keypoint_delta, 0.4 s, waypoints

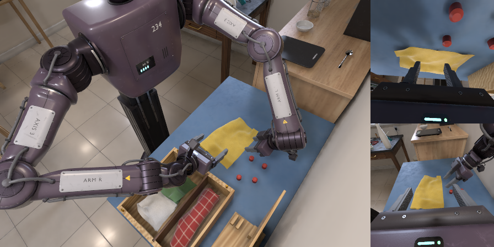R 24 676 397, 59 42 69, 76 0 -65, 91. L 193 832 482, -46 79 40, -65 0 -76, 53. Base. Camera 901, -8 80 59, 99 10 0

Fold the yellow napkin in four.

R500500500 L466552524500501500500501500 B500500500
